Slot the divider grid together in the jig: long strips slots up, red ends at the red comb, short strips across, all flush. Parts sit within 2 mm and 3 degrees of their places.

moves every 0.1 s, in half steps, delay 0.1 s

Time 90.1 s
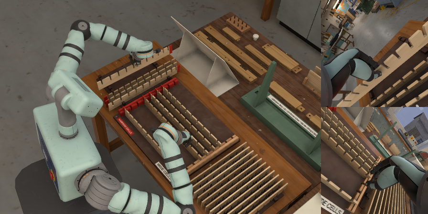C552 R518860477500600499580500560020t512523605i517556605m503556605e515852400 L466867602500600500560501420002t513468604i518455606m503453605e410796582

hold
hold
L508494485500494500500
L518492471500486500500
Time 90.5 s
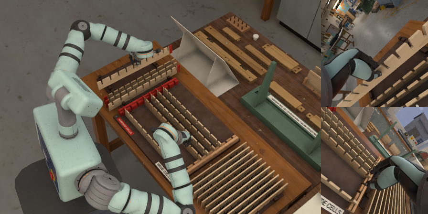C552 R518860477500600499580500560020t512523605i517556605m503556605e515852400 L466867602500600500560501420002t513468604i518455606m503453605e410796582

R499496496 L527492455501476502500
R499496496503502501500 L537490441501468502500
L541488434501466502500
R499498496500500500500 L543488433499464503500
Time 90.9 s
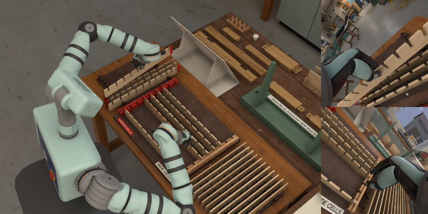C552 R518860477500600500580500560020t512523605i517556605m503556605e515852399 L472866593499600500573501432002t513468604i518455606m503453605e420796579

L543488433499462503500
R497496499 L543490433501464502500
L541490434500464500500
L541490432500464500500
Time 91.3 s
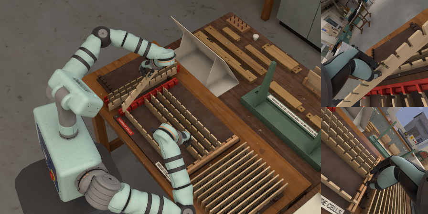C552 R518860477500600500580500560020t512523605i517556605m503556605e515852399 L482864579497600500589503455002t513468604i518455606m503453605e435797571

L536490431501464502500
L527494430501462502500e541524470
L513498426498462501500e528526482
L504502423498464501500e522518484
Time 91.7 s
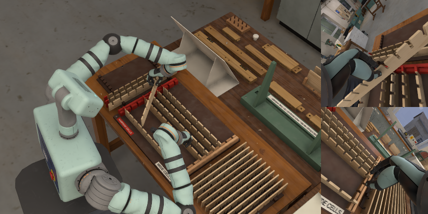C552 R518860477500600500580500560020t512523605i517556605m503556605e515852399 L490863563496600499598504482002t513468604i518455606m503453605e445801564

L500502422501464502500e517522488
L498502423501464502500
L499504420498464501500
L499504420498462501500
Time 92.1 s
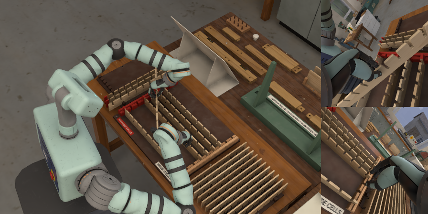C552 R518860477500600500580500560020t512523605i517556605m503556605e515852399 L491864546495600499599505509002t513468604i518455606m503453605e448806562

L498504423498462501500i499507497m500504498
L497504421498462501500
L497502421498462501500
R497500499 L498504423499464503500
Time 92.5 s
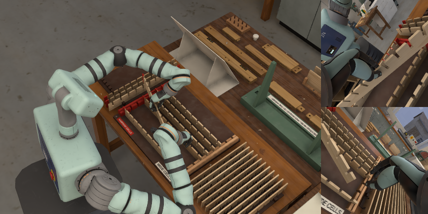C552 R518860477500600500580500560020t512523605i517556605m503556605e515852399 L491865531494600497594506534002t513468604i518455605m503454605e450817562

R497510499 L500510429499468503500
R497520499 L499516439500472500500
R497528499 L498530463499480498500e499556490
R496532499 L498540482
